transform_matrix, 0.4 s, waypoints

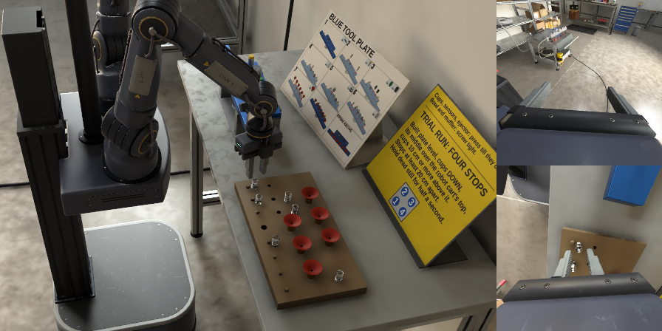R 362 -305 60, 0 0 -100, 96 27 0, 29. L -169 475 297, -86 -32 -41, -35 94 0, 110. Base. Camera -10 -1421 1102, 23 72 -66, 97 -25 6
right matrix: -0.273 0.962 -0.001 0.362 0.962 0.273 0.000 -0.305 0.001 -0.001 -1.000 0.060; gripper: 0.029
left matrix: -0.384 -0.347 -0.856 -0.169 -0.142 0.938 -0.317 0.475 0.912 0.000 -0.409 0.297; gripper: 0.110
base: 0.000 0.000 0.000

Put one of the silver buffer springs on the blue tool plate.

right matrix: -0.272 0.962 -0.001 0.362 0.962 0.272 0.001 -0.305 0.001 -0.001 -1.000 0.023
left matrix: -0.384 -0.348 -0.856 -0.169 -0.141 0.938 -0.318 0.475 0.913 -0.001 -0.409 0.297
